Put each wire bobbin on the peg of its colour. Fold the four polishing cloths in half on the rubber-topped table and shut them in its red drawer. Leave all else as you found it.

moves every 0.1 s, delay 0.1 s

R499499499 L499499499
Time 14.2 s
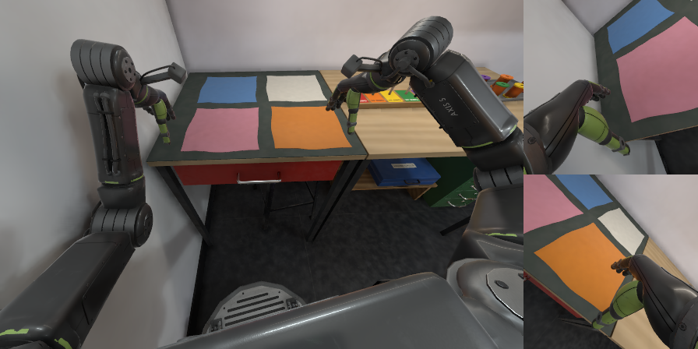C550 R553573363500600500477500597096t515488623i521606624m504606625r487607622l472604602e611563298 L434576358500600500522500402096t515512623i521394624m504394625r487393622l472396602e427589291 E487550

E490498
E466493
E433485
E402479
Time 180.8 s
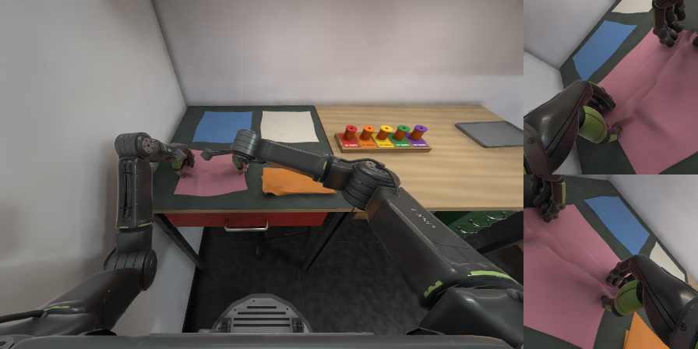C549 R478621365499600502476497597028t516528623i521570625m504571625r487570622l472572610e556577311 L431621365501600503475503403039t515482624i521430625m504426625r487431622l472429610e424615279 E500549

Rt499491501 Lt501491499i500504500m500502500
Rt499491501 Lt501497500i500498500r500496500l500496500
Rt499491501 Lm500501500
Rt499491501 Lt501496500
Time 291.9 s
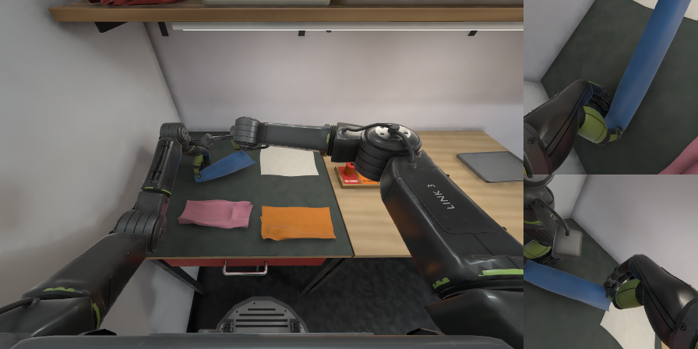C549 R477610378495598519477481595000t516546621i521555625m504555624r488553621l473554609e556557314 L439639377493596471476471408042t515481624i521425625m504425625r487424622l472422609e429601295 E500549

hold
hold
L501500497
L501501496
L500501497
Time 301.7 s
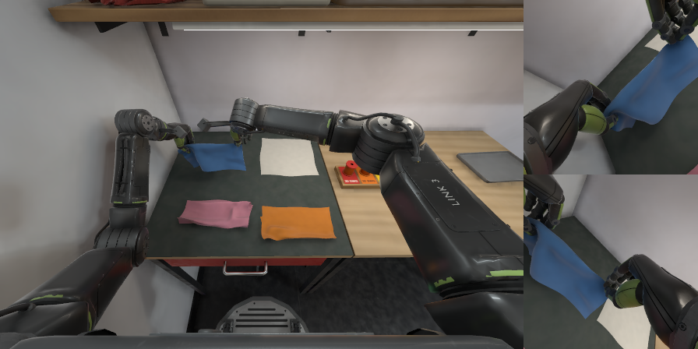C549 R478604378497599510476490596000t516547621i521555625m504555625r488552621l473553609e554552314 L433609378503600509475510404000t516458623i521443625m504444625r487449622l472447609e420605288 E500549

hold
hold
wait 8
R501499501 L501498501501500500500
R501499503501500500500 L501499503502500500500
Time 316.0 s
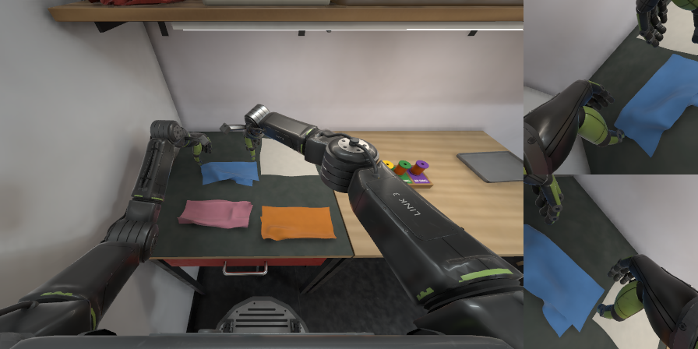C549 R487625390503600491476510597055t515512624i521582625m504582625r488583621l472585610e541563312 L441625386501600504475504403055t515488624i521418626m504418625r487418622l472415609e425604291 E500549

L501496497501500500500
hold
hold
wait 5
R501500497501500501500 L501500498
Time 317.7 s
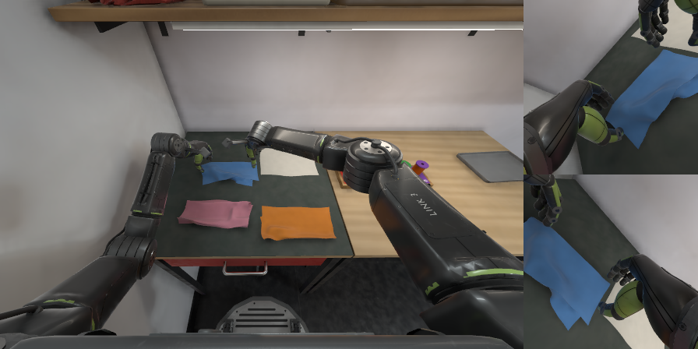C549 R488631384500600500475500597048t515516624i521579625m504579625r488579621l472581610e554565313 L443630380501600507475507403048t516484624i521421626m504421625r487421622l472419609e423611283 E500549

R503511489503500501500t500501500i500498500m500497500 L503511491t499499500i500502500m500503500
R503510492502500500500t500505500i500497500 L503509493t500495500i500503500m500501500
R502508495502500500500t500499500i500499500 L502507495t500501500i500501500m500501500
R501507497 L501506497t500501500
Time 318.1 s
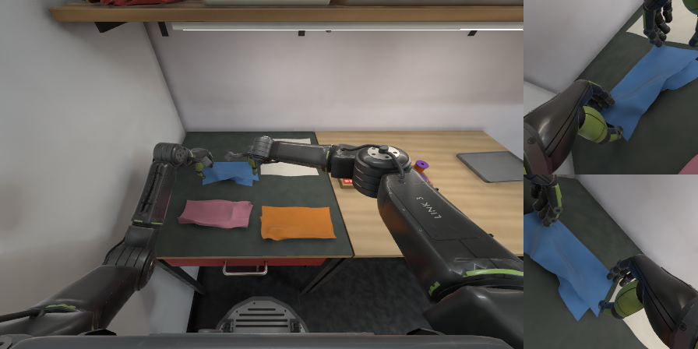C549 R489636379499600505476495597043t515519624i521576625m504577625r488577621l472579610e559568312 L443636376501600507475507403043t515481624i521424626m504423625r487423622l472421609e423614279 E500549

R501506498i500501500 L501507498
R501506498 L501506499
R500506498 L501506499
R500506498 L501506499
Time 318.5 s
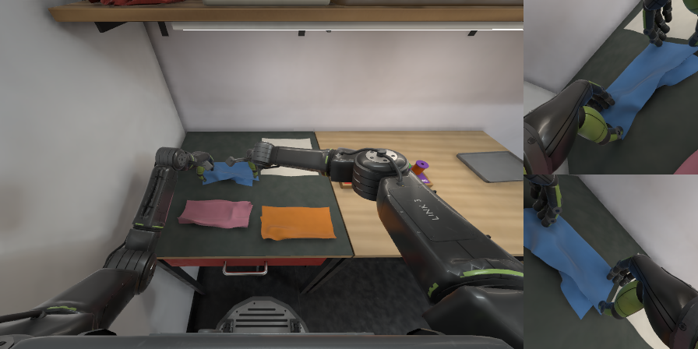C549 R490640379499600506476494597043t515518624i521576625m504576625r488577621l472579610e559570312 L443639376501600507475507403044t515482624i521424626m504423625r487423622l472421609e423615278 E500549

R501506499 L500506499
R501505499 L500505498
R501504498 L501504498
R501503498 L501503499
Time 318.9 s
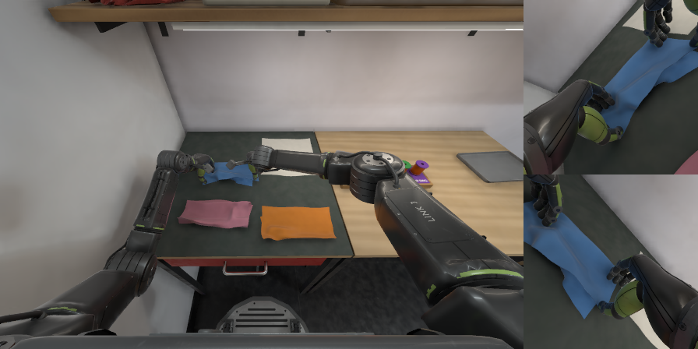C549 R489643379499600506475494597044t515517624i521576625m504576625r488577621l472579610e558572311 L443642376501600507475507403044t515482624i521424626m504423625r487423622l472421609e424615277 E500549

hold
R501502499 Li500499500
L501503499t500501500
Rt500498500
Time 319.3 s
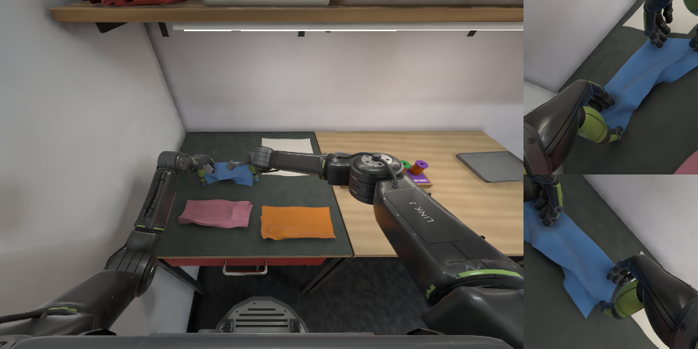C549 R489643379499600506475494597043t515518624i521576625m504576625r488577621l472579610e557572312 L443643376501600507475507403044t515482624i521424626m504423625r487423622l472421609e424615278 E500549

hold
Rt501500500m500499500r500496500l500496500 Lr500503500l500503500
Rt501505500i500497500m500498500r500494500l500494500 Lt501494500i500503500m500501500r500506500l500506500
Rt500500501i499500500m500499500r500498500l500498500 Lt501489498i500506499m500503499
Rt501505500i500497500m500498500r500496500l500497500 Lt501485498i500508499m500504500
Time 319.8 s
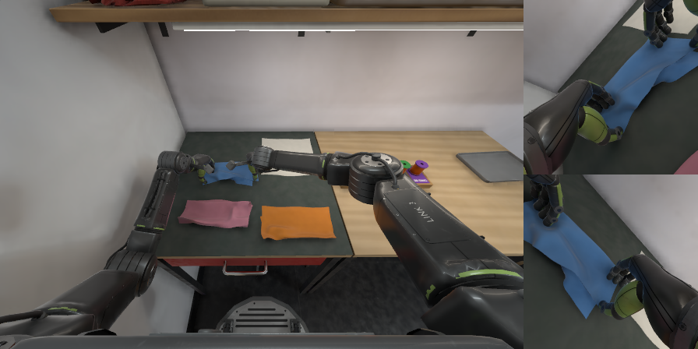C549 R489643379499600506475494597042t515518624i521576625m504575625r488574621l472575610e557572312 L443643376501600507475507403044t515482624i521424625m504423625r487426622l472424609e424615278 E500549

Rt501500500i500499500m500499500r500503500l500503500 L500502499t501486498i500507499m500504500r500503500l500503500
Rt501501500i500499500r500498500l500498500 Li500505500m500504500r500503500l500503500
Rt501506499i500498499m500498499r500497500l500497500 Li500504499m500504499r500505500l500504500
Rt500501500i500499500m500499500r500499500l500499500 Lt500499500i500503500m500503500r500505500l500504500
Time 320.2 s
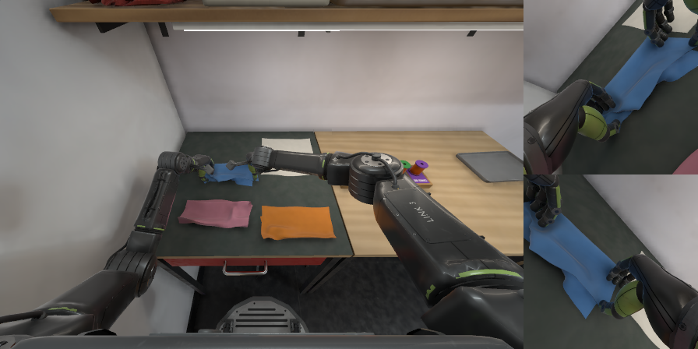C549 R489643379499600506475494597040t515519624i521573625m504574625r488573621l472575610e557572312 L443643376501600507475507403025t516470623i521431625m504428625r487429622l472428609e424615277 E500549

Rt501506500i500498500m500499500r500497500l500497500 Lt500502501l500504500
Rt501500500i500498500m500498500r500501500l500501500 Lt499504501i500500501r500501500l500501500
Rt501505500i500499500m500499500r500497500l500497499 Lt499507502i500498501m500500501r500497500l500497500
Rt501504500i500499500m500498500r500501500l500501499 Lt499509502i500496501m500499501r500495500l500495500
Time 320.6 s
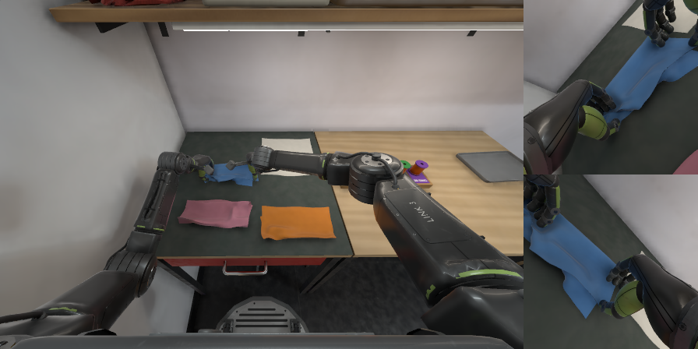C549 R489643379499600506475494597037t515519624i521571625m504572625r488570621l472572610e557572312 L443643376501600507475507403021t516468623i521434625m504431625r487434622l472432609e424616277 E500549

Rt501506499i500499500m500499500r500497500l500497500 Lt499509501
Rt501512498i500495499m500498499 Lt499510501i500496500m500499500
Rt501505499i500499500m500499500r500497500l500497500 Lt500510501i500496500m500499500
Rt501509499i500498500m500498500r500498500
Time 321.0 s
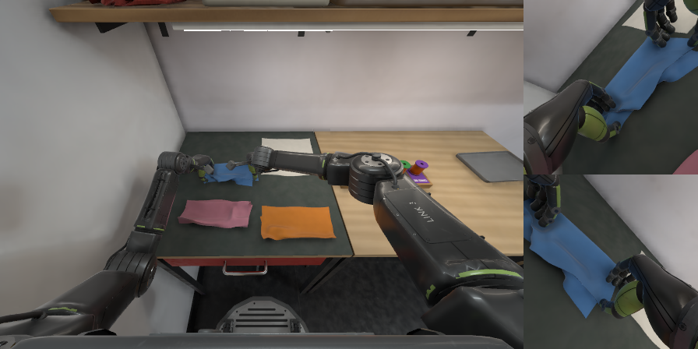C549 R489644379499600506475494597031t515523624i521568625m504570625r488567621l472569609e557572312 L443643376501600507475507403028t515473623i521431625m504430625r487429622l472428609e424615277 E500549

Rt501502500i500501500m500500501r500498500l500498500 Lt500509502m500499500
Rt501507499i500497500m500499500
Rt501513498i500495499m500497499 Lt500505501r500503500l500503500
Rt501514497i500494499r500499500 Lt500497500i500503500m500502500r500505500l500505500
Rt501512497i500495499m500496499r500498500l500498500 Lt501490498i500506499m500504499
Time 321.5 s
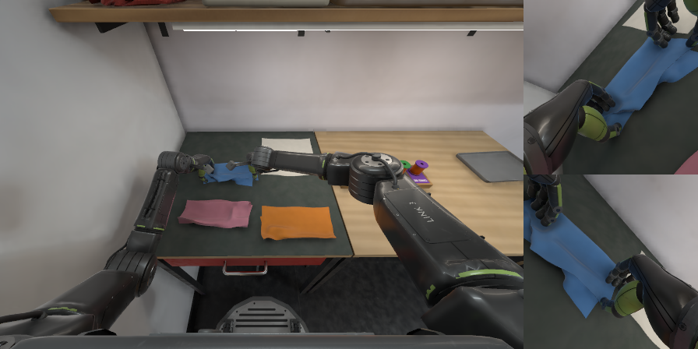C549 R489644379499600506475494597026t515526624i521566625m504569625r488565621l472567609e557572312 L443643376501600507475507403032t515475624i521428625m504429625r487430622l472428609e424615277 E500549

Rt501505499r500497500l500497500 Lt501487497i500508499m500505499
Rt500499501i500499500 Lt501487497i500507499m500504499r500503500l501502500
Rt500496502i500501501m500500501r500498500l500498500 Lt501491498m500503500l501502500
Rt500495502r500498500l500498500 Lt500499500i500501500r500503500l500503500
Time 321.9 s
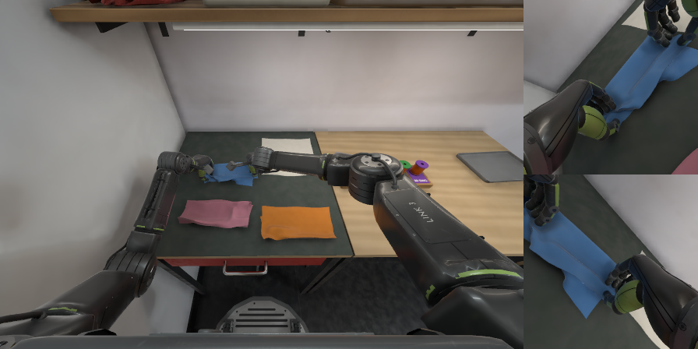C549 R489644379499600506475494597012t516537622i521562624m504565624r488563621l472565609e557572312 L443643376501600506475506403016t516465622i521436625m504434624r487435622l472433609e424615277 E500549

Rt500495502m500500501r500498500 Lt500503501r500503500l500503500
Rt500495501r500499500 Lt499504501r500502500l500502500
Rt500494501i500502500r500502500l500502500 Lt499506502i500499501m500500501r500499500l500499500
Rt500494502i500501501m500499500r500504500l501504500 Lt500504501r500501500l500501500
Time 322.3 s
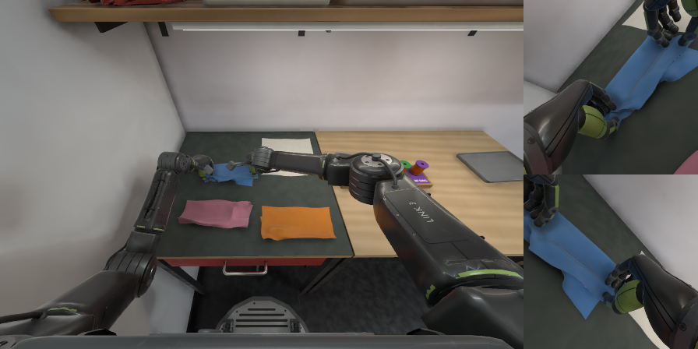C549 R489644379499600506475494597014t515535623i521563625m504565625r488561621l472563609e557572311 L443643376501600507475507403014t516464622i521436625m504435625r487438622l472436609e424616277 E500549

Rt500494502 Lt500497500i500502500m500501500
Rt500499501i500499500r500498500l500498500 Lt501491498i500505499m500503499r500503500l500502500
Rt500505499i500496498m500497499r500495500l500495500 Lt501493499i500504499
Ri500496499 Lt500498500m500502500l500502500
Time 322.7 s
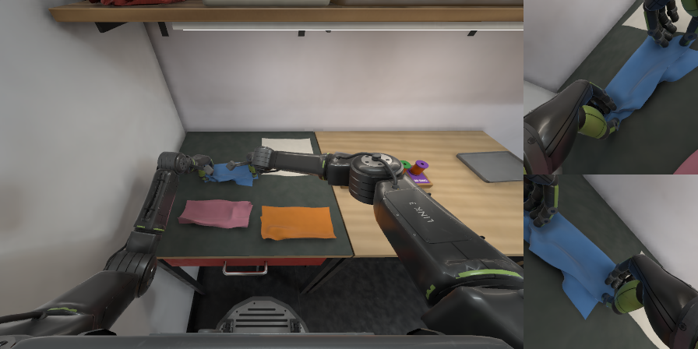C549 R489644379499600506475494597016t515533623i521564626m504564625r488564621l473566609e557572312 L443643376501600507475507403012t516464623i521438625m504436625r487439622l472437609e424616277 E500549

Rt500503500i500498500m500498500 Lt499502501i500501500r500502500l500502500
Rt501500500i500501500 Lt499504501i500499500l500502500
Rt500499500i500501500r500499500l500499500 Lt499504501
Rl500498500 Lt500504501l500501500
Rt500498501r500499500
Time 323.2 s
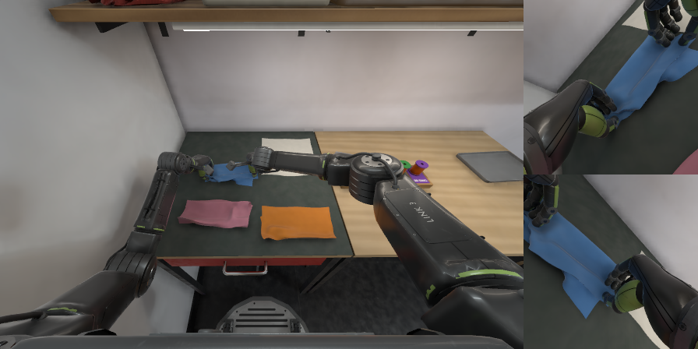C549 R489644379499600506475494597012t515535623i521562624m504562625r488559621l473561609e557572312 L443643376501600507475507403009t515462623i521439624m504437625r487442622l472440609e424616277 E500549

Rt500498501l500499500 Lt500504502i500499501
R501500499502500501500t500497501 L501500499502500499500
R501501498506500502500 L501500498505500498500
R501501499507500502500i500501501m500501500l500501500 L500501498506500498500t500504500i500499500m500499500
R501502501503500501500t500496501i500502501m500503500r500504500l500504500 L501501501t500506501i500498500m500498501r500497500l500496500
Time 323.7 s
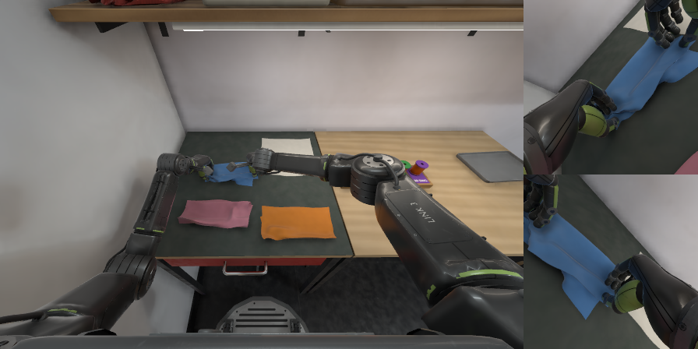C549 R489644379498600509476491597013t515534623i521562625m504562625r488558621l473559609e559573311 L443643376502600509475509404011t515463624i521438625m504438625r487442622l472440609e423616275 E500549

R500502503499500500500t500491501i500507500m500507500r500510500l499511500 L501501503500500501500t500511501i500494500m500494501r500492500l500492500
R500502505498500499500t500490501i500507500m500507500l500511500 L502501504498500501500t500511501i500493500m500494500r500489500l499489500
R499502505498500499500t500488501i500509500m500508500r500510500l500510500 L502502504t500514501i500492500m500493500r500489500l500490500
R500502504t500489500r500508500l500508500 L502502504499500500500t500514501i500495500m500495500l501493500
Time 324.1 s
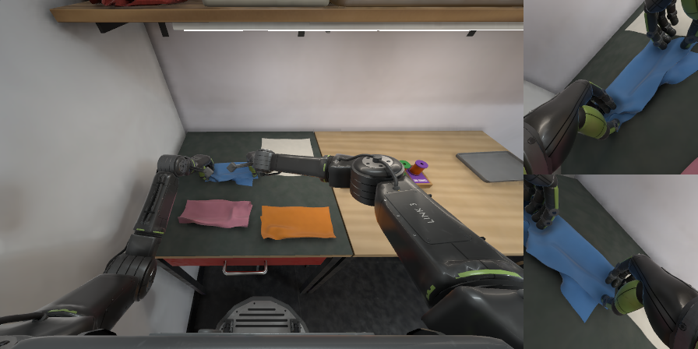C549 R489643381497599511476488596024t515528624i521568625m504568625r488566621l472568609e558573312 L444643377503599512475512404020t515468623i521433625m504433625r487435622l472433609e424616276 E500549

R500503503498500500500t500487500i500506500m500507500r500509500l500508500 L501502503t501516501i500495500m500494500r500494499l501494500
R500503503498500499500t500487500i500504500 L501502503499500501500t501515501
R500502503498500499500t500488501 L501502502498500501500t500514501m500498500r500497500l500497500
Rt500489501 Lt500513501
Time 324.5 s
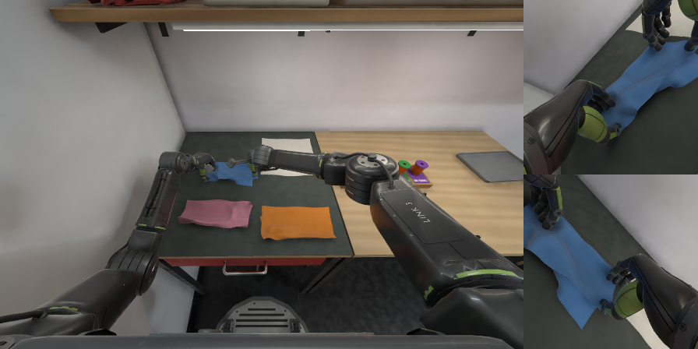C549 R488643382498600508476492597040t515520623i521575625m504576625r488576621l472578609e555572312 L444643379502599511475511404036t515477623i521427625m504426625r487426621l473424609e424615278 E500549

R501502498499500499500 L501502498498500500500t500512501
R501502497498500499500 L501502497497500501500
R500502498t500493501
R500502498 Lt500509501
